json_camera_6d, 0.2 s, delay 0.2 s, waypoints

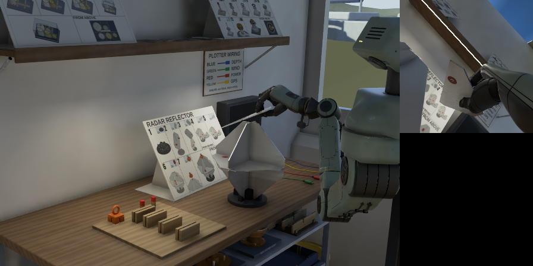R 220 -85 1887, -60 38 70, -53 -85 1, 0, tips 19 41 150, 28 57 146, 6 56 143, -13 45 71. Base. Camera 651, 2 -97 -23
{"arm": {"position": [0.220, -0.085, 1.887], "rotation": [-0.600, 0.366, -0.711, -0.525, -0.851, 0.005], "gripper": 0.000, "thumb": [0.019, 0.041, 0.150], "index": [0.028, 0.057, 0.146], "middle": [0.006, 0.056, 0.143], "ring": [-0.013, 0.045, 0.071]}, "base": [0.000, 0.000, 0.000]}

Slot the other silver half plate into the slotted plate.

{"arm": {"position": [0.289, -0.032, 1.930], "rotation": [-0.545, 0.273, -0.793, -0.332, -0.939, -0.094], "gripper": 0.000, "thumb": [0.021, 0.079, 0.133], "index": [0.027, 0.046, 0.140], "middle": [0.006, 0.044, 0.135], "ring": [-0.013, 0.045, 0.071]}, "base": [0.001, 0.000, -0.001]}
